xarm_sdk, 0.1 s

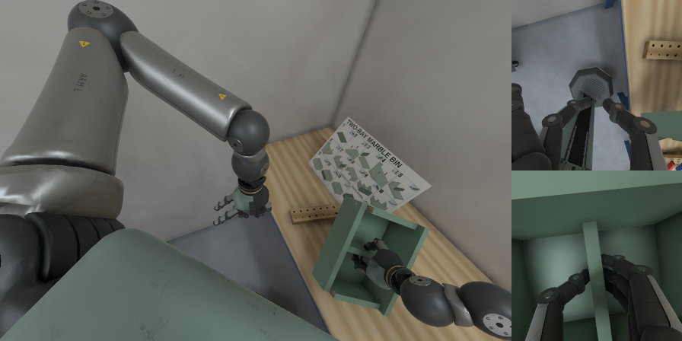R 426 -200 170, 57 16 -81, -82 6 -57, 11, tips 0 -16 144, 23 13 146, 0 13 147, -23 14 147. L 351 154 259, 0 1 -100, 50 -86 -1, 16, tips 0 18 145, 23 -103 129, 0 -16 147, -23 -102 129. Base. Camera 125 31 776, 57 28 -77, 43 -90 0
right.set_servo_cartesian([425.6, -200.3, 169.5, -144.7, 9.3, -87.5])
right.set_gripper_position(77)
right.move_thumb(0.0, -15.8, 143.9)
right.move_index(23.0, 12.6, 146.3)
right.move_middle(0.0, 13.3, 147.0)
right.move_ring(-23.0, 13.9, 147.1)
left.set_servo_cartesian([351.3, 153.8, 258.8, -179.6, 0.1, 30.3])
left.set_gripper_position(109)
left.move_thumb(0.0, 18.1, 145.3)
left.move_index(23.0, -102.6, 128.8)
left.move_middle(0.0, -15.7, 146.6)
left.move_ring(-23.0, -102.4, 129.4)
base.move(0.0, 0.0, 0.0)

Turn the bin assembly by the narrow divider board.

right.set_servo_cartesian([425.0, -207.6, 159.1, -148.5, -0.8, -81.8])
right.set_gripper_position(1)
right.move_thumb(0.0, 17.6, 123.0)
right.move_index(23.0, -7.4, 137.5)
right.move_middle(0.0, -8.4, 137.5)
right.move_ring(-23.0, -8.0, 137.4)
left.set_servo_cartesian([351.0, 154.3, 258.9, -179.7, 0.1, 30.3])
left.set_gripper_position(108)
left.move_thumb(0.0, 18.3, 145.5)
left.move_index(23.0, -102.3, 129.6)
left.move_middle(0.0, -15.3, 146.6)
left.move_ring(-23.0, -101.9, 129.5)
